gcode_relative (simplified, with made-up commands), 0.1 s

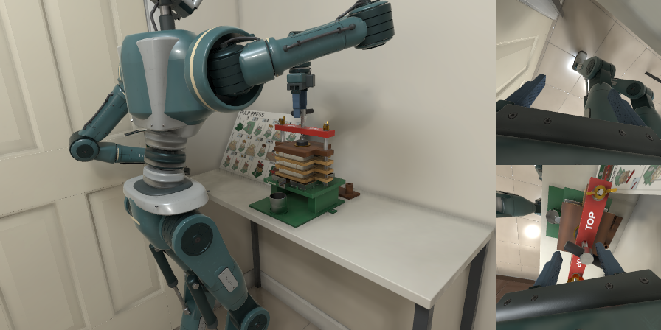R 389 -118 1084, 0 -1 -100, 90 43 -1, 60. L 119 270 716, -3 -11 -99, 29 -95 9, 110. Base. Camera -377 -803 1239, 59 75 -30, 77 -63 -7

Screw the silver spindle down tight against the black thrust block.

T1 G91 G1 X0.0 Y0.0 Z0.0 A0.0 B0.0 C0.0 S60.0
